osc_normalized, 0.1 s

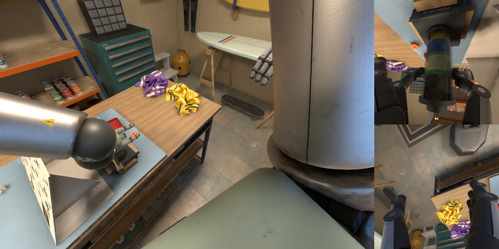R 347 -502 362, 0 0 -100, 0 100 0, 126, tips 0 -75 145, 23 74 147, 0 74 147, -23 74 147. L 517 68 154, 71 5 -71, -8 100 0, 53, tips 0 39 145, 23 -98 133, 0 -31 146, -23 -98 133. Base. Camera 122 -41 579, 57 -33 -75, -50 -87 0

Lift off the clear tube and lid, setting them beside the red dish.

[0.000, 0.000, 0.000, 0.000, 0.000, 0.000, -1.00, 0.000, 0.000, 0.000, 0.000, 0.000, 0.000, 0.000, 0.000, 0.000, 0.000, 0.000, 0.000, -0.001, 0.000, 0.032, 0.000, 0.000, 0.000, 0.40, 0.000, -0.010, 0.000, 0.000, 0.014, 0.009, 0.000, 0.011, -0.001, 0.000, 0.012, 0.009, 0.000, 0.000, 0.000]
